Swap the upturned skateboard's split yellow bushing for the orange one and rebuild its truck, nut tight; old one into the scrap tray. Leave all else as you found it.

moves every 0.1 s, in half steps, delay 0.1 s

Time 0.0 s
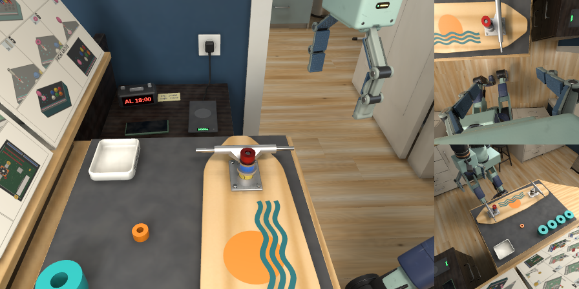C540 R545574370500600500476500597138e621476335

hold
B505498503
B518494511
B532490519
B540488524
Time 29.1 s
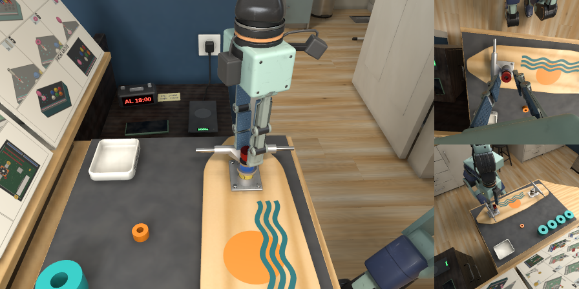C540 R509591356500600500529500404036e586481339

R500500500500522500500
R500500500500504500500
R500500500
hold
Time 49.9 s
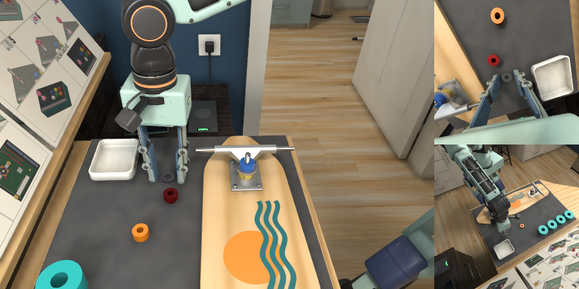C540 R474610361500600500400500509039e557515373

R500464500e507492500
R500438500
R500424500
R510420497
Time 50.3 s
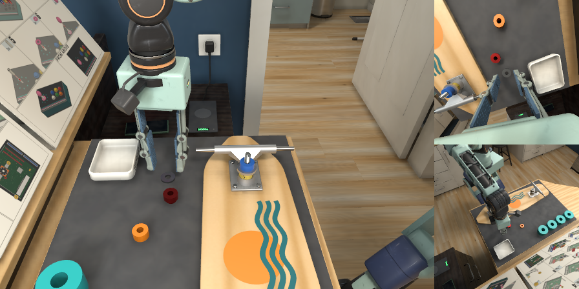C540 R474600361500600500400500509039e559513373

R529422494
R554440493
R575470490e568448508
R589492489
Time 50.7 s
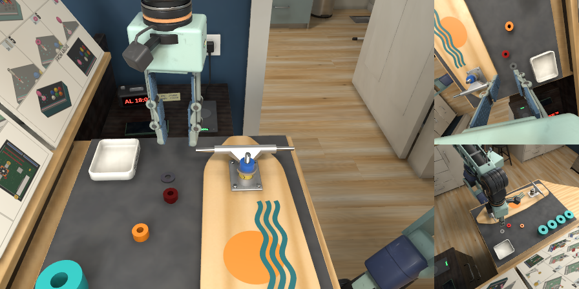C540 R484586359499600501400499509039e570501371

R593498489
R591500488
R583502488
R568508490
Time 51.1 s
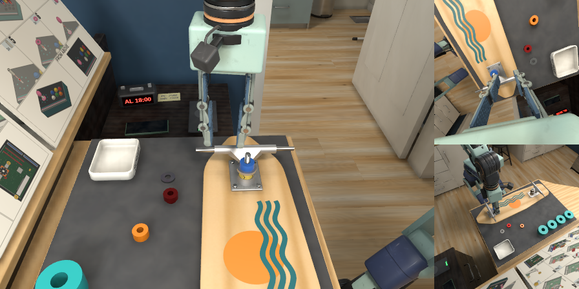C540 R502586357499600501400499509039e584492370

R538516494
R515518498
hold
hold
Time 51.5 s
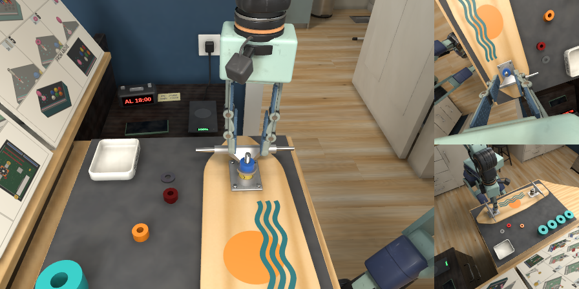C540 R509588356500600500400500509039e591487367

R500500500
hold
hold
R500512500
R500524500
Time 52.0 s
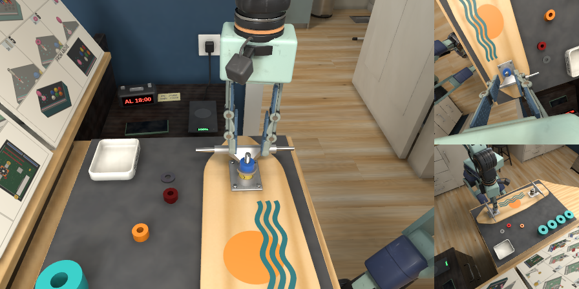C540 R510589356500600500400500509039e590488368

R500528500
R500526500
R500524500e491510512
R500522500
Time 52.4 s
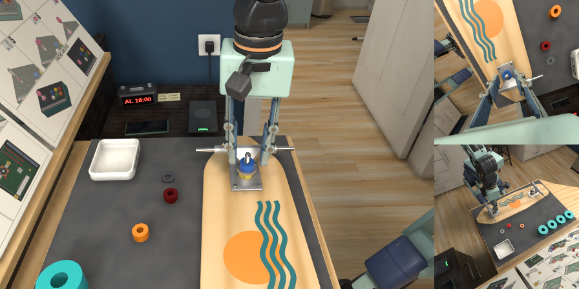C540 R510595356500600500400500509039e589489369

hold
R500504500
hold
R500500500500500500481
hold
